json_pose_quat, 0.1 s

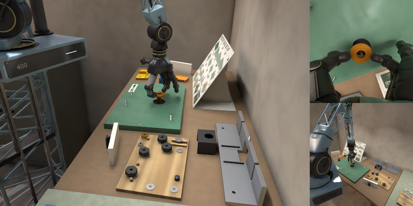R 424 400 65, 0 0 -100, 14 99 0, 46, tips 0 -37 159, 30 94 177, 0 32 161, -30 95 177. Base. Camera 942 -490 518, -47 77 -44, 86 52 -1
{"arm": {"position": [0.424, 0.400, 0.065], "rotation": [0.001, -0.068, -0.998, -0.001], "gripper": 0.046, "thumb": [0.000, -0.037, 0.159], "index": [0.030, 0.094, 0.177], "middle": [0.000, 0.032, 0.161], "ring": [-0.030, 0.095, 0.177]}, "base": [0.000, 0.000, 0.000]}

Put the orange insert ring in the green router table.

{"arm": {"position": [0.424, 0.401, 0.063], "gripper": 0.031, "thumb": [0.000, -0.032, 0.158], "middle": [0.000, 0.026, 0.159]}}
